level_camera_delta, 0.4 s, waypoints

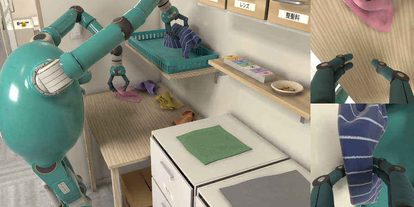R 115 389 1594, 48 86 19, -79 51 -33, 45, tips 0 -37 146, 12 25 146, -12 25 147. L -230 744 1745, 0 100 -1, 99 0 -11, 44, tips 0 31 146, 12 -30 147, -12 -30 147. Base. Camera 868, -1 43 90, 100 3 0

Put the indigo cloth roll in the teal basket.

R519542509501500499486t500513498i500491498m500490497 L500500500500500500501t500500500i500500500m500500500 B500500500
